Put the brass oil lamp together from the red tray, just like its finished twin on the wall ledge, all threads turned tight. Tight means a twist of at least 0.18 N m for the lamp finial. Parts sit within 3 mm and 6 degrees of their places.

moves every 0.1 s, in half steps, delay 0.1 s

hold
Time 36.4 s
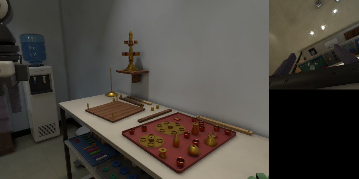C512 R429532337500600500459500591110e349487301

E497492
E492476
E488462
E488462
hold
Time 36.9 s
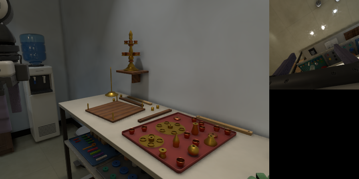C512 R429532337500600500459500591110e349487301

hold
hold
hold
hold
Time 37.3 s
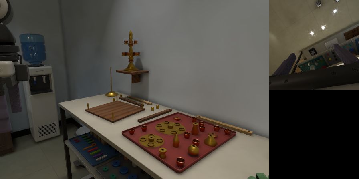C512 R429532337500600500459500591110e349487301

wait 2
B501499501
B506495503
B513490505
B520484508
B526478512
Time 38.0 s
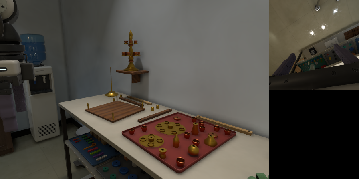C512 R435532338500600500458500591110e355487300

B532473515
B537470517
B542466518
B546463520
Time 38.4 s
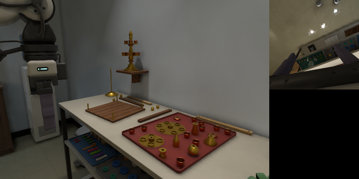C512 R455532340500600500453500588110e377487299

B549460522
B552459523
B553458523
B553458524
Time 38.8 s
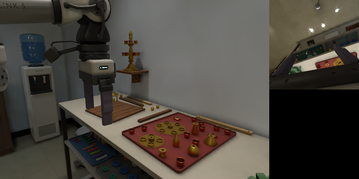C512 R483532345500600500448500585110e408487299

B552458524
B551459523
B549461521
B546463520
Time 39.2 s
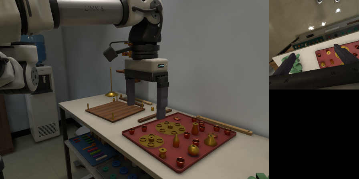C512 R511532352500600500442500581110e438487301

B542466519
B537470517
B532474514
B526479511
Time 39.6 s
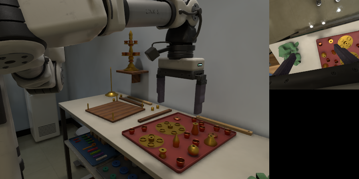C512 R531532359500600500438500578110e461487304

B519484509
B512490506
B506495503
hold
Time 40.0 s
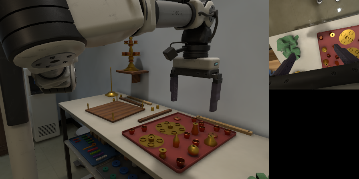C512 R538532362500600500436500577110e470487305

hold
R506512515496490503494
R515528531492478507483
R525544550487464511500
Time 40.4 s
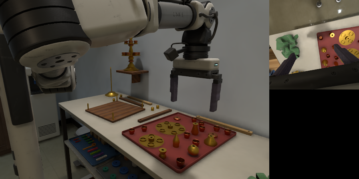C512 R539535365498600497431500572110e474487307

R530554562485456515472
R533560569482452513500e597508561
R536560568481450510480e592506569
R536558568479450509500e587510574
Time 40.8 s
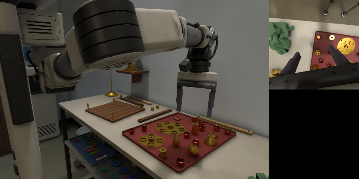C512 R546547378491598483411500545070e494489320

R536558568480450507489e583516578
R537558569479450504500e577516584
R537560569477450503489e569516586
R540560568477450501500
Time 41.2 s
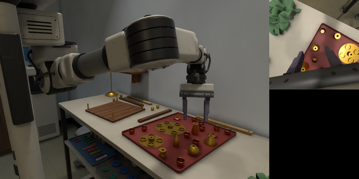C512 R554559392496593465401499510048e510493337

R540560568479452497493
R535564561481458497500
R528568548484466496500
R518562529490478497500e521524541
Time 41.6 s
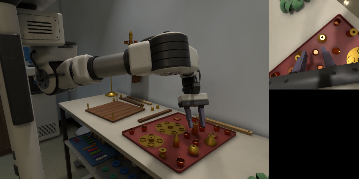C512 R562573405510587452402500479041e520499354

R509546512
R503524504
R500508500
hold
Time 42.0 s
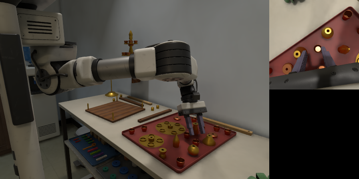C512 R563579406512587451403500475041e522501357

hold
hold
R494504485
R490510474
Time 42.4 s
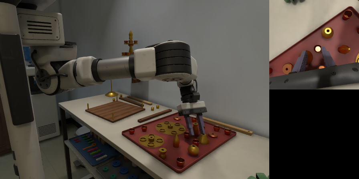C512 R562579405512587452403500475041e521501355

R490524476
R495536488
R497536496
R500526500
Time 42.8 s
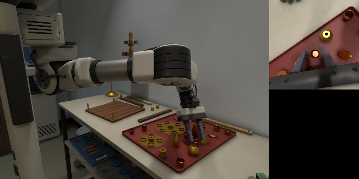C512 R561585402512587452403500475041e521505353

R500514500
hold
hold
R500498500500500500474
hold
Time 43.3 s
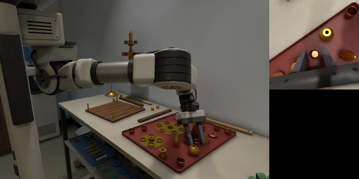C512 R561587402512587452403500476041e521506353

R500500500
hold
hold
hold
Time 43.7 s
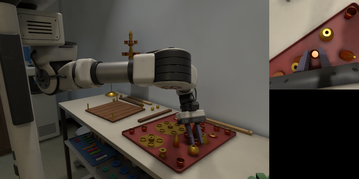C512 R561587402512587451403500476027e521506353

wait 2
R500480500
R499456502e495468497
R496432507500498500500
R489422519500496500500
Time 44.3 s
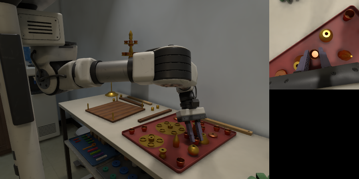C512 R561581402512587452403500475027e520501353

R477442542500494500500
R465472563500490500500e511486538
R453504584500486500500e519500556
R447522596500486500500e523506574
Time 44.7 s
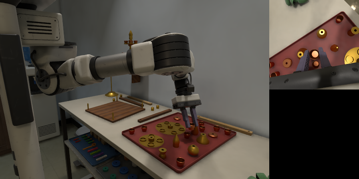C512 R555571412516587453405501470027e522497359

R446530593499486502500e519494581
R453526581500488500500e514492578
R466518561500490500500
R478512540502494501500
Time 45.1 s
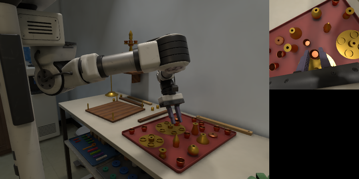C512 R545577431520586454408500461027e525497375

R489508519
hold
hold
hold
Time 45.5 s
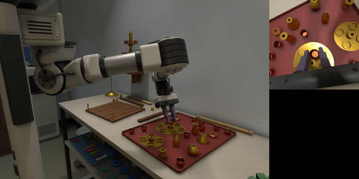C512 R543578434520587455409500459027e525498376

R511506481
R518514464
R516526468
R506536485
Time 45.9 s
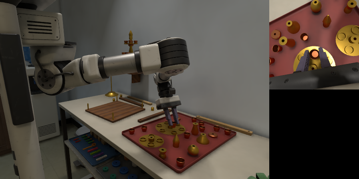C512 R545581429520587455409500459027e525499372

R503534495e503512504
R501524498
R500512500
hold
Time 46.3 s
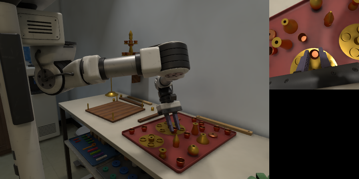C512 R546586429520587455409500459027e525501373

hold
R500500500500500500510
hold
hold
hold
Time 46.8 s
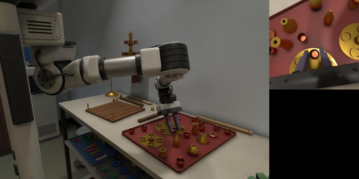C512 R546586429521587455409500459037e526501373

R500496500
R500478500
R502458501500498500500
R512440502500494500500
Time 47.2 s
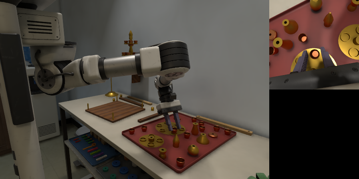C512 R546582429521587455409500459037e525499372

R531434506500488500500
R562450512500474500500e493468501
R589478517500462500503e497484505
R608496519498454499500e501498507
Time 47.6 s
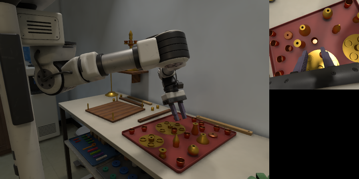C512 R558572431528587459417500444037e524493372

R615506520498452499500e504510509
R601512520500458500500e505518507
R580518517501466498500e504518505
R549526511501478498500
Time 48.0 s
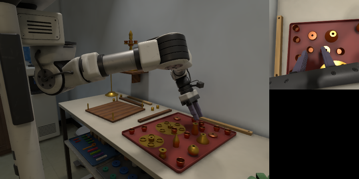C512 R578574435539587469438499422040e525496373

R524530506501488498500
R508524502
hold
hold
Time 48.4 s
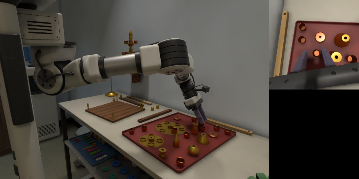C512 R582578435541587471442500419040e525499374

hold
R497520496
R496540495
R497546496
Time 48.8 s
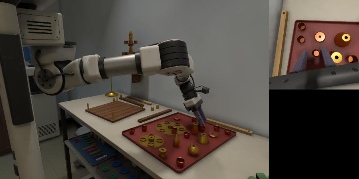C512 R581582435541587471442500419040e526501373

R500536500
R500518500
hold
R500500500
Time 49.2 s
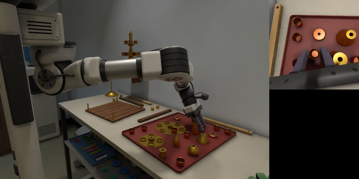C512 R581587435541587471442500419040e526504374

R500500500500500500475
hold
hold
hold
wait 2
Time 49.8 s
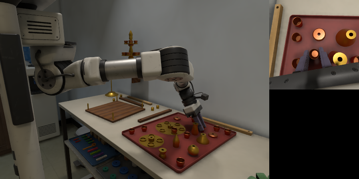C512 R581587435541587471442500419027e526504374

hold
hold
R500480500e497480501
R499456502
R493432505500498500500
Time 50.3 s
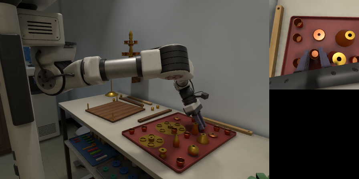C512 R581583435541586471442500419027e525501374

R481424510500494500500
R461442522500488500500
R439472535499482502500e494472499
R420502549499474502500e498484508
